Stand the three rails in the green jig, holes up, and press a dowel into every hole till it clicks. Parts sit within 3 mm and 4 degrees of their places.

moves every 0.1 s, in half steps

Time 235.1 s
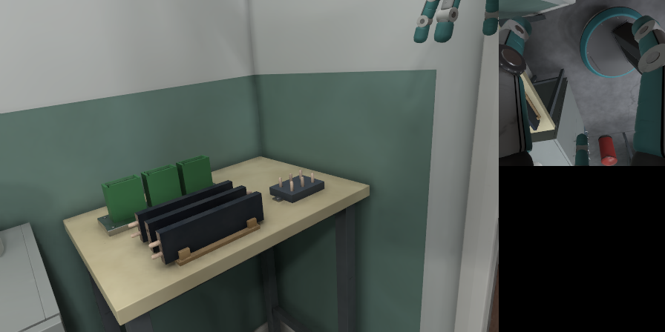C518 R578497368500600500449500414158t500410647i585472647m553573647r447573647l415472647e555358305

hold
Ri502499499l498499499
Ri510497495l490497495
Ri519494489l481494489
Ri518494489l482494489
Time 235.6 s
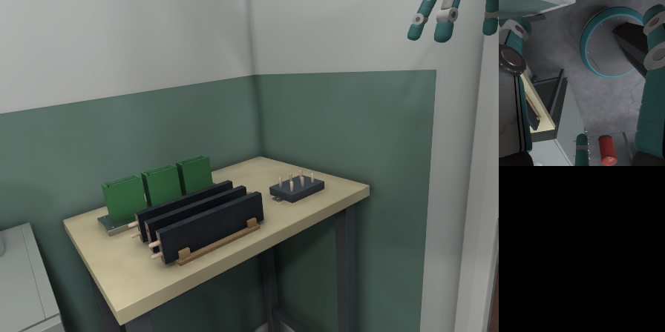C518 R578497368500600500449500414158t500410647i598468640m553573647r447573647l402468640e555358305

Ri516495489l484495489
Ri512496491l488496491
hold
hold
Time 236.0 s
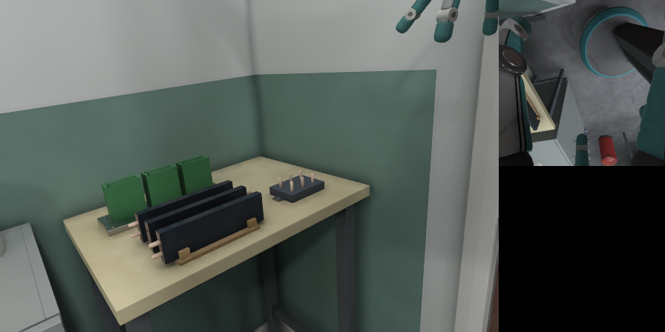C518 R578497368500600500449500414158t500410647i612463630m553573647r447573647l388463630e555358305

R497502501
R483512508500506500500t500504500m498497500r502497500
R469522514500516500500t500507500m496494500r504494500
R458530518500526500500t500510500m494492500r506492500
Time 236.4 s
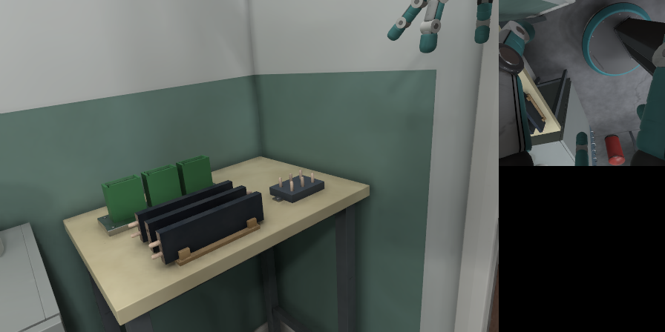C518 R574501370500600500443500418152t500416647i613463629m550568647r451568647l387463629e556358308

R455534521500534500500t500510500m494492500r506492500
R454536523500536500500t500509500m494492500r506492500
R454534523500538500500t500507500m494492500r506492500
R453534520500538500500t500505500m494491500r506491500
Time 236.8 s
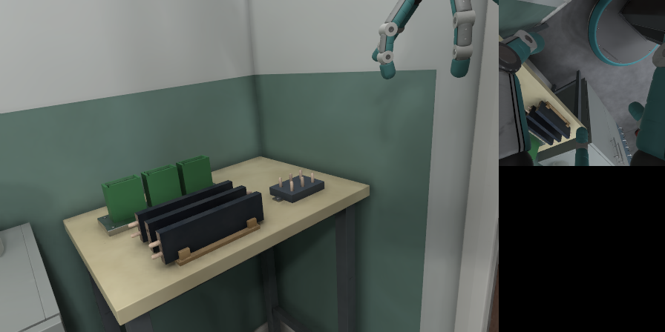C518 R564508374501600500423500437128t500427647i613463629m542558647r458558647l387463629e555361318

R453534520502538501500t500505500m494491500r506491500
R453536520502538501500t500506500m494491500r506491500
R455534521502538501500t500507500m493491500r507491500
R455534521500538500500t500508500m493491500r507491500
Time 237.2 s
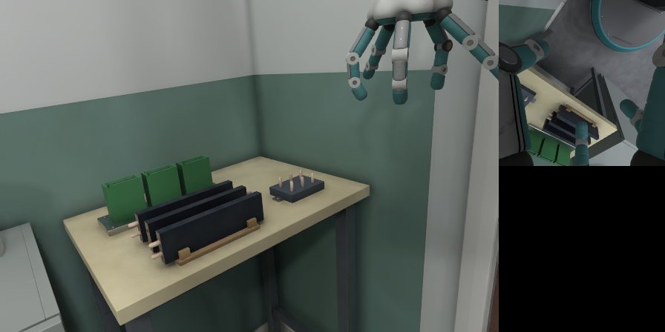C518 R554516379501600500408501460105t500435647i613463629m534547647r466547647l387463629e552364328

R455534521500538500500t500508500m493491500r507491500
R455534521502538501500t500508500m493491500r507491500
R453534520502538501500t500508500m493491500r507491500
R453534520500538500500t500509500m493490500r507490500
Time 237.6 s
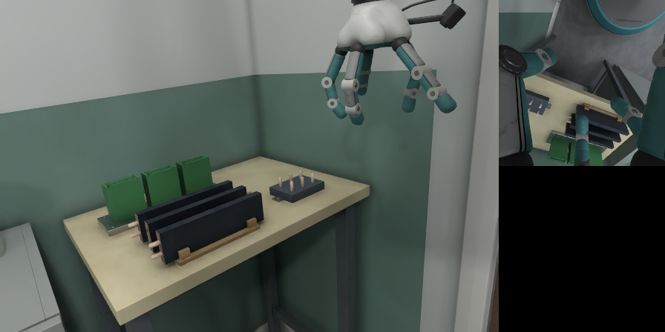C518 R544524384501600500401501488081t500445647i613463629m526537647r474536647l387463629e547369337

R453534520500536500500t500510500m493490500r507490500
R455534521502536501500t500510500m493490500r507490500
R456534519501538503500t500511500m497495500r504495500
R456534519499538502500t500511499m497496499r503496499
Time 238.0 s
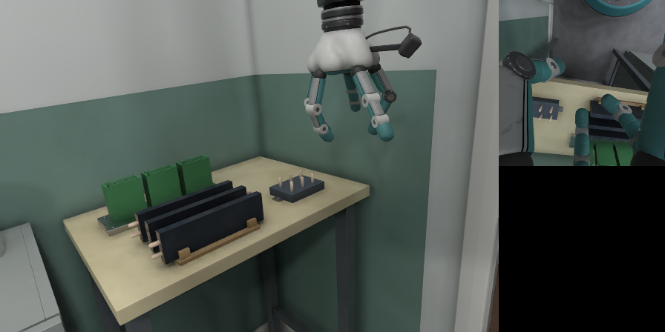C518 R534531388500600500401500515056t500458647i613463629m520527647r481527647l387463629e542376345

R455534521500538500500t500511499
R455534521502538501500t500506500
R456534519502538501500t500504500
R456534519500538500500t500501500
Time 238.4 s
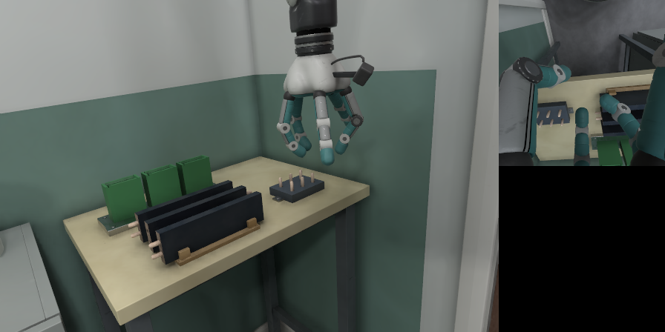C518 R525539393500600500409500542048t500466646i613463629m518525646r482525646l387463629e535383352

R454534518500538500500t500508497i499501501m495493497r505493497l501501501
R454534518502538501500t500501500i500500499m500499500r500499500l500500499
R456534519502536501500t500504499i499500500m498498499r502498499l501500500
R457532522502536501500t500511495i496501503m494492496r506492496l504501503
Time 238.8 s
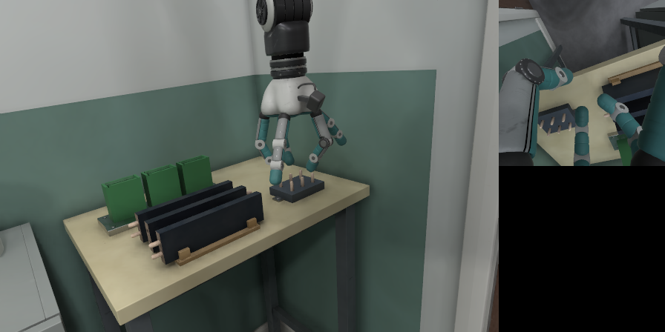C518 R515547397501600500424500565040t500471645i611464630m516522645r484522645l389464630e528390357

R458532520500536500500t500499501i501500499m502502501r498502501l499500499
R466528515499530502500i501500499m503504502r497504502l499500499
R476522509501522503500
R489510504502512501500
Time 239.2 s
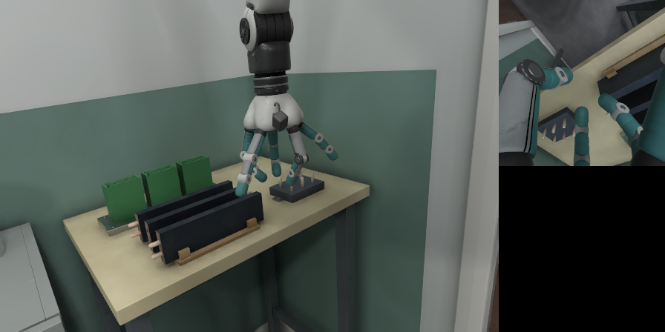C518 R508552400500600500439500579044t500469646i612464629m518524646r482524646l388464629e523397360

hold
Ri500500501l500500501
R501498498
Ri501500500l499500500
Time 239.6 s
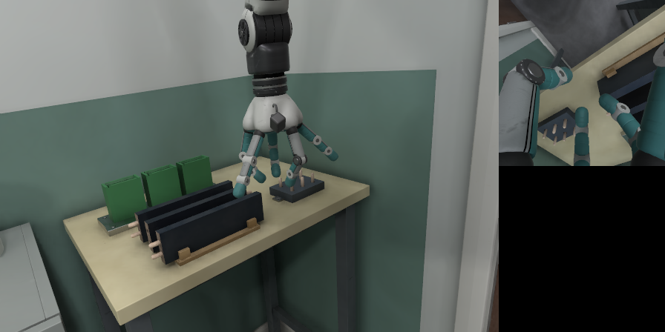C518 R508552401500600500439500580045t500469647i613464629m518525646r482525646l387463629e523398360

hold
hold
R502496496
hold
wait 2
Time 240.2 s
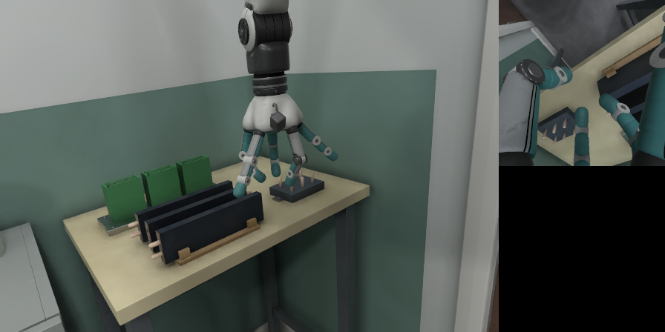C518 R508552400500600500439500579045t500469647i612464630m518525646r482525646l388464630e523397360

B503500500
B513499500
B525497500
B533496500
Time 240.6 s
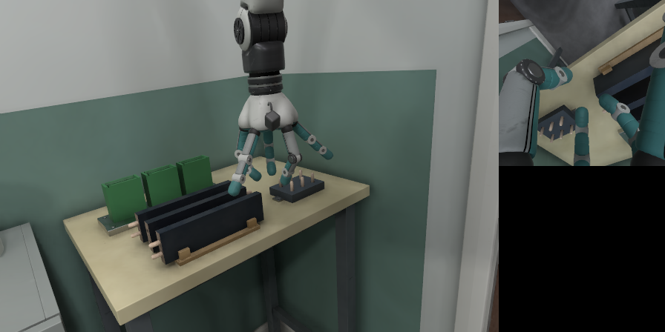C518 R504552403500600500439500579045t500469647i612464630m518525646r482525646l388464630e519397363

B534496500
B528496500
B516498500
hold
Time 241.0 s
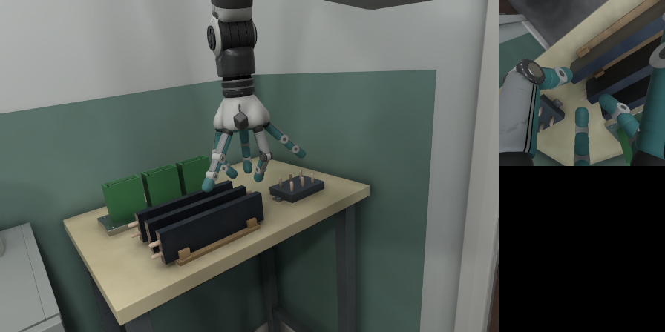C518 R494553411501600500439501579045t500469647i612464630m518525646r482525646l388464630e510397370

hold
hold
hold
hold
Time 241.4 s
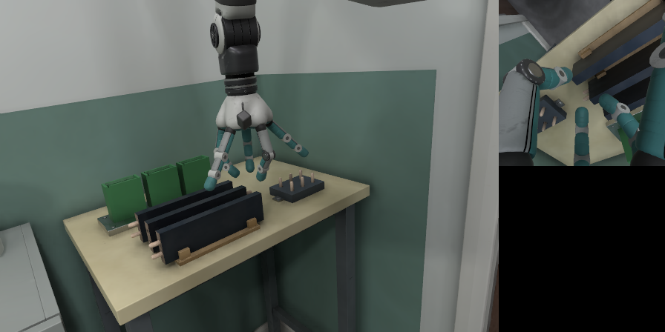C518 R495552410500600500439500579045t500469647i612464630m518525646r482525646l388464630e510397370

hold
hold
hold
R502518496t500502500m499499500r501499500
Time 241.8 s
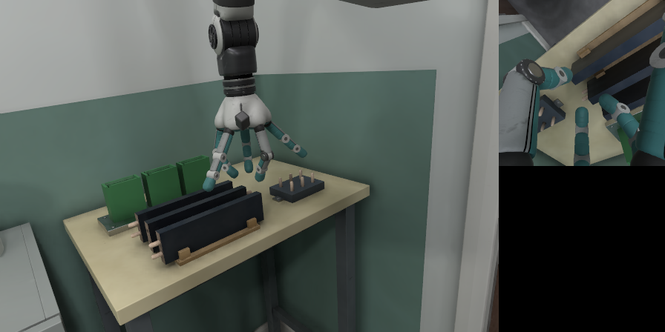C518 R495552410500600500439500579045t500469647i612464630m518525646r482525646l388464630e510397370

R502540496t500505500m497497500r503496500
R502554496
R503552499t500505500m497496500r503496500
R504544497t500505500m498496500r503496500
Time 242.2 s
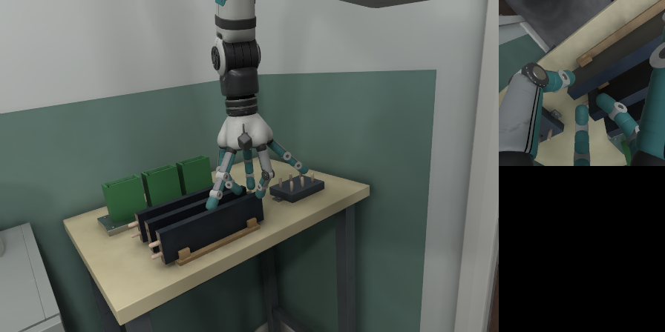C518 R495562410500600500439500579036t500474647i612464630m515522646r485521646l388464630e508405374

R502532496t500505500m498496500r503496500
R501518498t500505500m497496500r503496500
Rt500505500m497496500r503496500
Rt500505500m497496500r503496500
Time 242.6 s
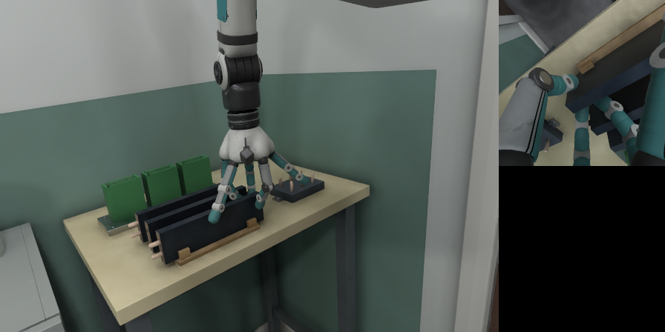C518 R495567410500600500439500579025t500480647i612464630m512517647r488516647l388464630e508409376

Rt500505500m497496500r503496500
Rt500505500m497496500r503496500
Rt500505500m497496500r503495500
Rt500502499m499499499r501498499
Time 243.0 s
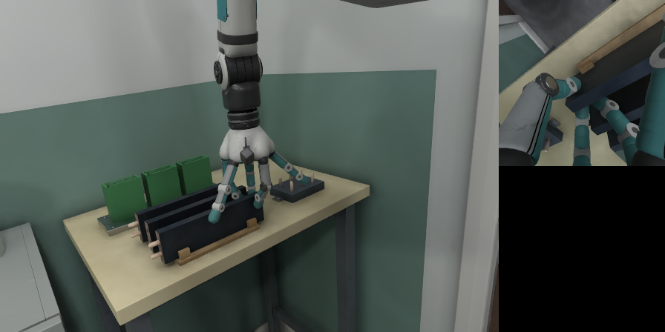C518 R495567410500600500439500579016t500485648i612464630m510514648r491513648l388464630e508409376

Rt500505497i499500501m498496497r502496497l501500501
Rt500508495i496501503m496494496r504494495l504501503
Rt500509494i493502506m496493496r505493495l507502506
R499494497t500509495i494502505r504493496l506502505
R493470492i494502505l506502505
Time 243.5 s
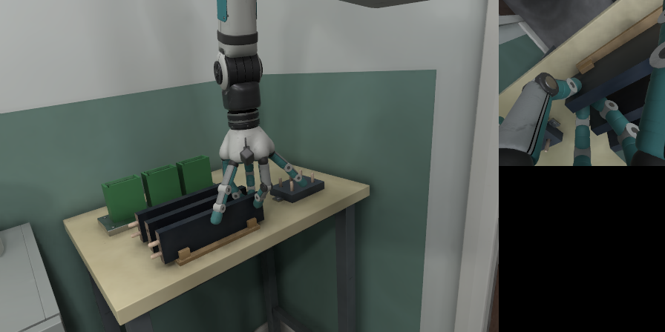C518 R495567410500600500439500579014t500485646i607466635m509513646r492513646l393466635e508409376

R484444486i494502505l506502505
R473420478i494502504l506502504
R460408468
R450406461t500510495i497501502m499493497r501493497l503501502
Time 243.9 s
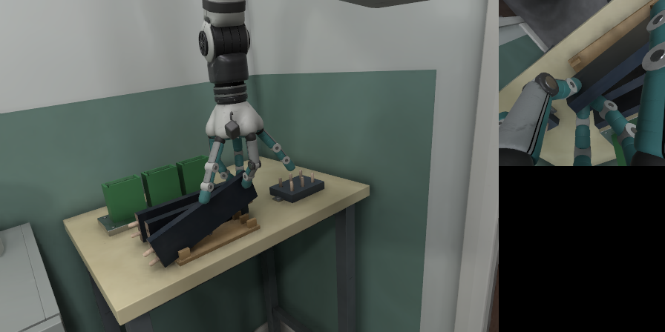C518 R489552406500600500439500579013t500485647i599468640m508513646r493512646l401468640e506396368

R442414453i495501503l505501503
R436422448
R433432449
R443448456
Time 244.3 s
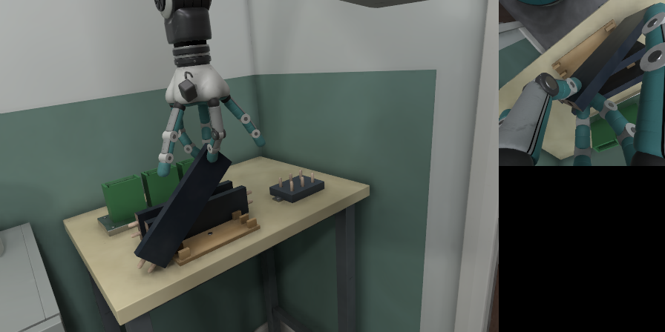C518 R476535395500600501439500579013t500485647i595469643m508513646r493512646l405469643e502384354

R458464467i498501501m500492497r500493498l502501501
R478480481
hold
Ri498501501r499493497l502501501
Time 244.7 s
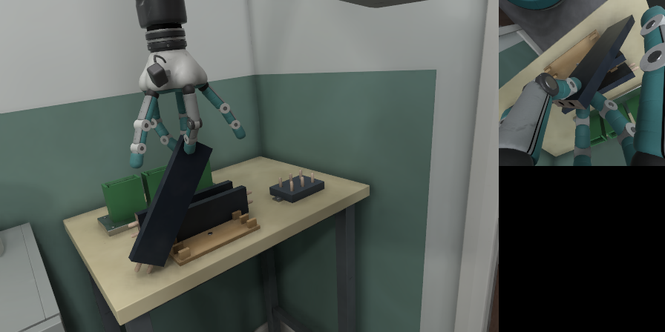C518 R470531391500600500439500579013t500485647i593470644m509512646r493512646l407470644e500380349

hold
hold
hold
R503474499504502497500t500520487i501500499m495485491r504486492l499500499
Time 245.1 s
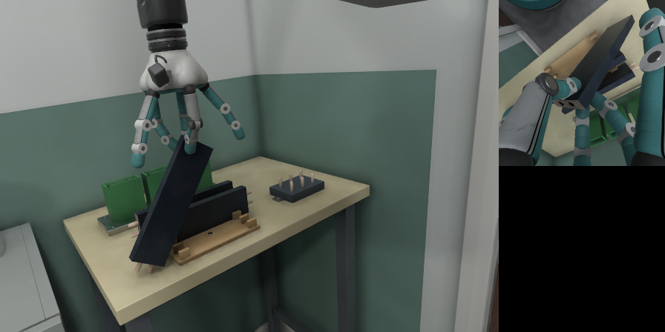C518 R470531391501600500439500580013t500485647i592470644m508512646r493512646l408470644e500381349

R502446501507500490500t500532475i502499498m488476482r511476483l498499498
R500418500511500485500t500538465i501500499m484471473r515471475l499500499
R499404502513500482500i499500500m484471474l501500500
R491400514515500478500i497501501l503501501
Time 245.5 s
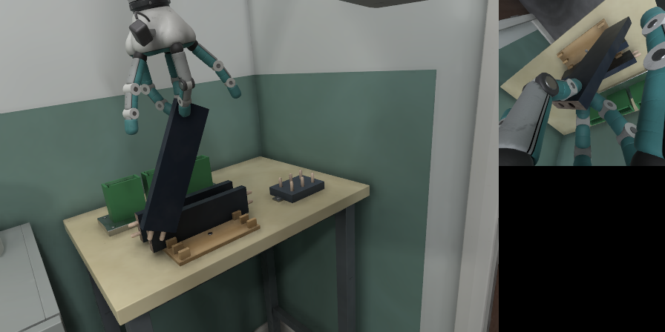C518 R470513392512599509440500580010t500486646i592470643m507511645r494511645l408470643e504373340

R483406527515500476500t500537467i497501502m485471475r513471476l503501502
R467420546518500475500
R458438562518498475500
R450462574515498476500
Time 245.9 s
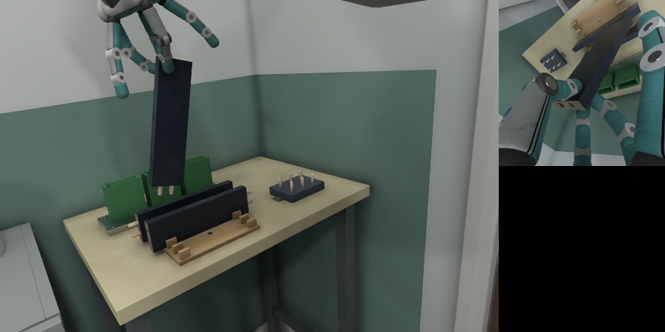C518 R463498403529593521439501579010t500486646i590471645m507511645r494511645l410471645e501372335

R445480580514500480500
R443492584513500482500i499500500m486471475r512470477l501500500
R444496582514500484500
R446498583514498484500
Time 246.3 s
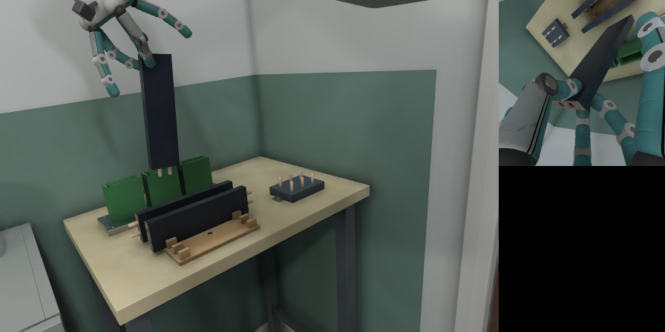C518 R450496421541587529440502580010t500486646i589471645m507511645r494511645l411471645e489384344

R446500583511498485500
R444504582510500489500
R445506576507500494500t500537466m487471475r511470476
R460514556
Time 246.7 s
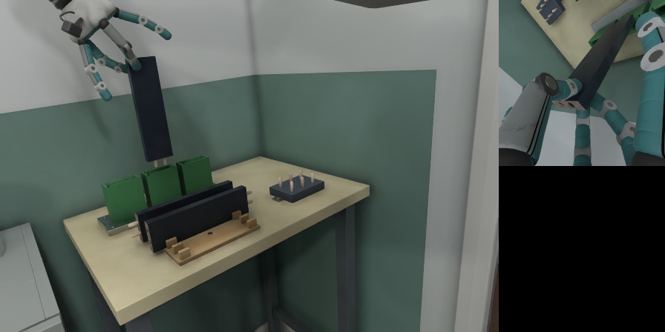C518 R438497438547582533440502580010t500486646i589471645m507511645r494511645l411471645e479403353

R478520534
R492512512r510470477
R499502502
hold
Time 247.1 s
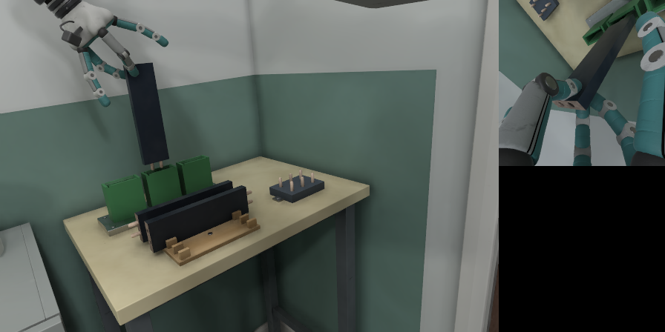C518 R436500441547582534439501580010t500486646i589471645m507511645r494511645l411471645e477410355

Rm488471476
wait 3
R503496499m489471476r509470477
R503496499501500498500
hold
R503498499
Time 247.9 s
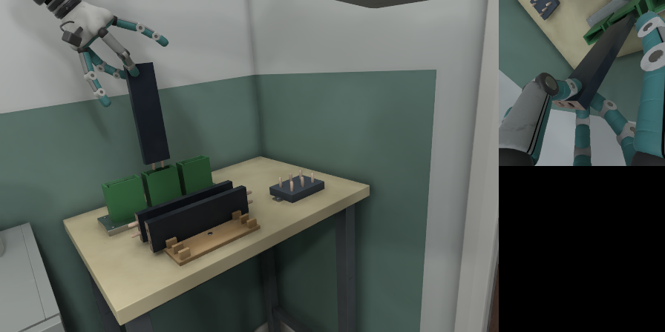C518 R436500441547581534439502579010t500486646i589471645m507511645r494511645l411471645e477410355

Rr508470478
R503502499
R503512499502500501500
R503520499m490471477r507470478
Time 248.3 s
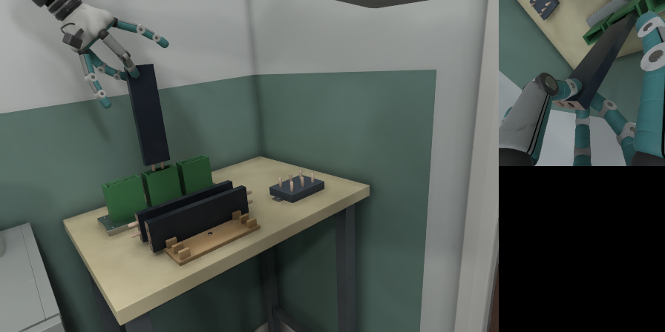C518 R436501441547581535439501579010t500486646i589471645m507511645r493511645l411471645e476411356

R503520499
R501520498
R501522498
R503530499
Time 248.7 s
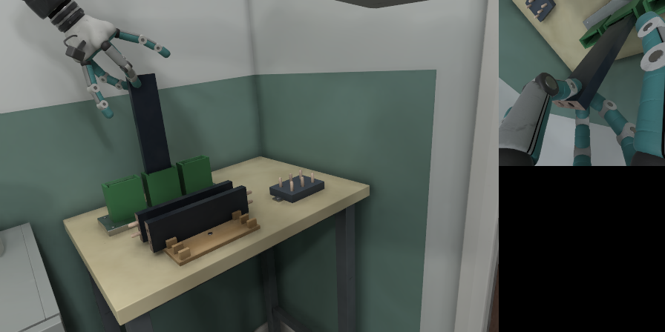C518 R436506441547581535439501579010t500486646i589471645m507511645r493511645l411471645e476413356

R503542499
R503550499
R503552499m491470477r506470478
R503542499
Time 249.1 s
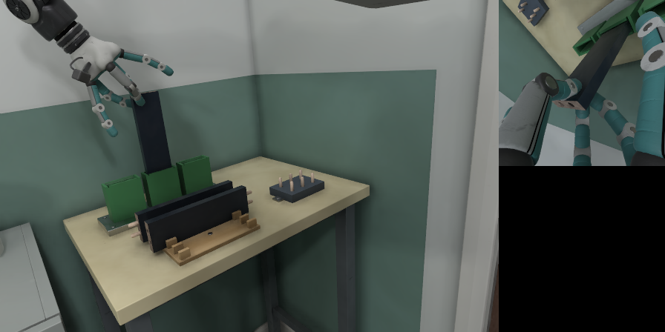C518 R436517441547581535439501580010t500486646i589471645m507511645r493511645l411471645e474419358

R504528497
R501514498
R501504498
Rt501538465m492471478r505470479
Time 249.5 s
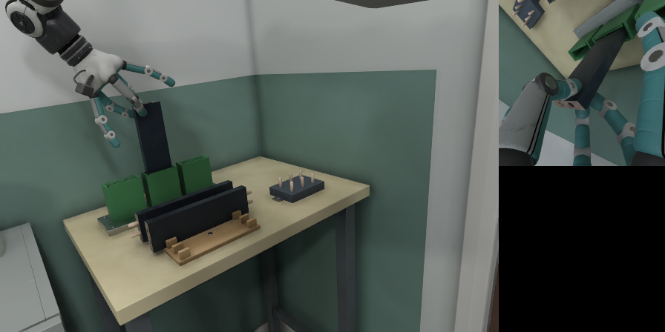C518 R436521441547581535439501579010t500486646i589471645m507511645r493511645l411471645e473422358

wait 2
R503500499t500522485m493485490r504483490
Rt500499500m500499500r500499500
Rm501500500r499500500
R503496499m501500500r499500500
R503474499t500501499m501501499r499501499
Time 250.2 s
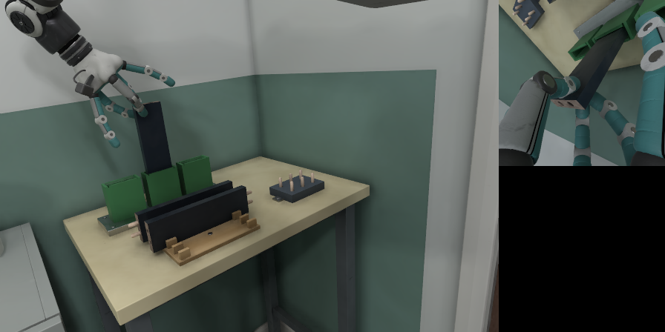C518 R436521441547581535439501579015t500483647i589471645m508512646r493512646l411471645e473422358

R504448497499500502500t500500499
R508428482497500505500t500497499i502500499m503504500r497504500l498500499
R515432463493500510500t500491500i512496494m507508501r494508501l488496494
R520472439489500515500i516495491r493508501l484495491
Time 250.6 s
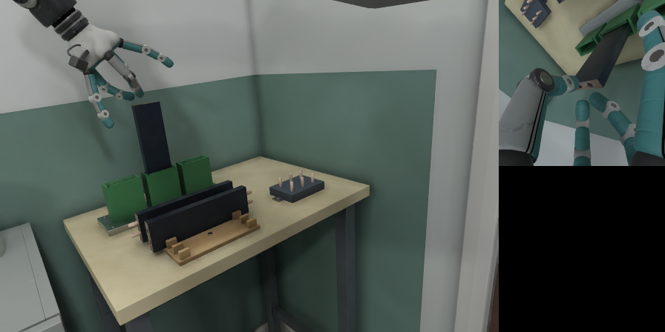C518 R438509437544584533439500579023t500479646i592470644m511516646r490516645l408470644e477409355

R527520420484502519500i515495490r495506501l485495490
R527548413484502521500i511496492r497503501l489496492
R528552416483500523500t500499500i509497493l491497493
R528556416483500523500i506498495l494498495
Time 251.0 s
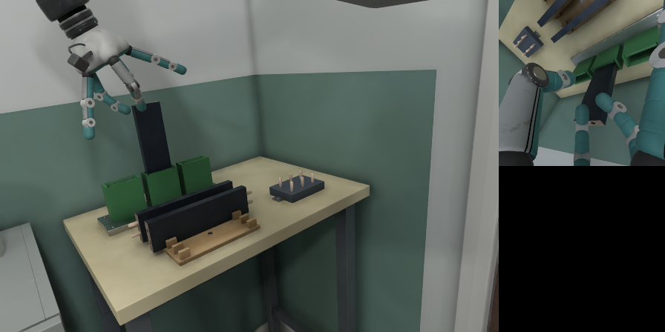C518 R442517419531592523439500579036t500474646i609464632m515521646r485521646l391464632e482396350

R529560419483502523500i503499497m500501500l497499497
R527566424483500523500
R524572430483500523500
R523578438482500525500i503499497l497499497
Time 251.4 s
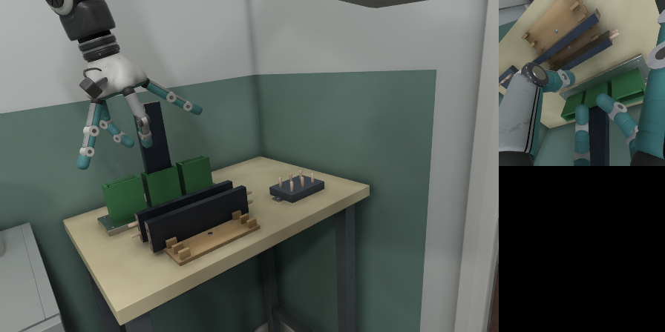C518 R447531403515598512440500580037t500474646i610464632m515522646r485521647l390464632e485392350

R521584446483500523500
R517590459484500519500
R512592470489500515500
R508578484494500508500
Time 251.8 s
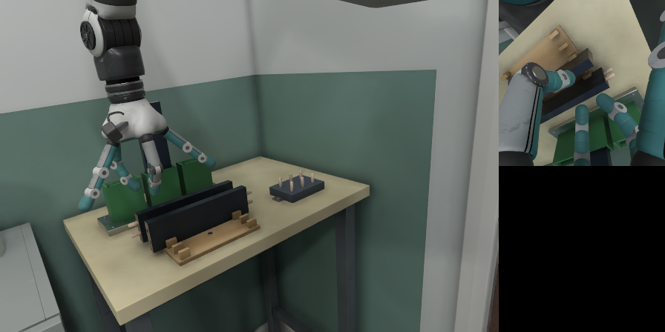C518 R450550393501600501440500580037t500473646i612464630m515522646r485521647l388464630e484400356

R505556494
R503530499499500502500
hold
hold
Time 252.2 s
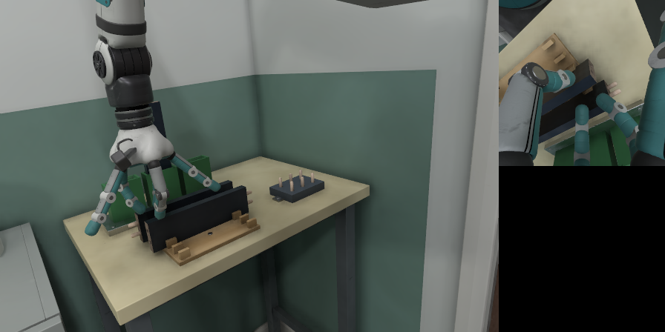C518 R450559393500600500440500580037t500473646i612464630m515522646r485521647l388464630e483406358

hold
R501516498t500503500i501500499m498497500r502497500l499500499
R500536500t500504500m498496500r503496500
R500540500t500504500m498496500r503496500
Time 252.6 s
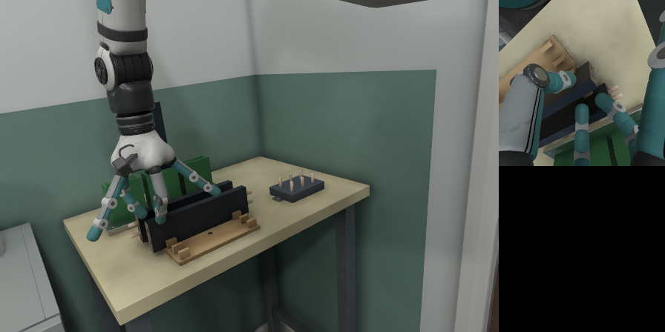C518 R450562393500600500440500580032t500476646i611464631m514520647r486519647l389464631e481409359

R500532500t500504500m497496500r503496500
R501518498t500504500m497496500r503496500
Rt500504500m497496500r503495500
Rt500504500m497496500r503495500
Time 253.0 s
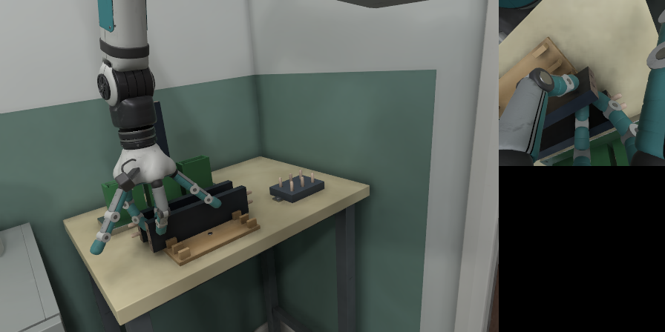C518 R450567393500600500440500580022t500481646i611464631m511515647r489515647l389464631e480412361

Rt500504500m497496500r503495500
R503498499t500504500m497496500r504495499
Rt500499500m497496500r501499499
Rt500502499m499499499r502497498
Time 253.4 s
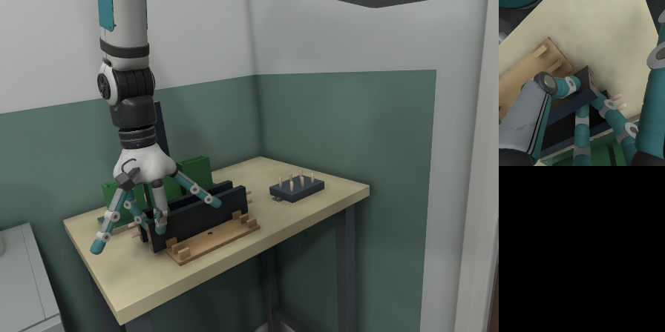C518 R450567393500600500440500580015t500483647i611464631m509512648r492512648l389464631e480412361

Rt500505497i501499499m498497497r503495497l499500499
Rt500510495i498500502m497495496r504493496l502500502
Rt500510495i495502504m496494496r504492496l505501504
R503494499i493503506m497494497l507502505
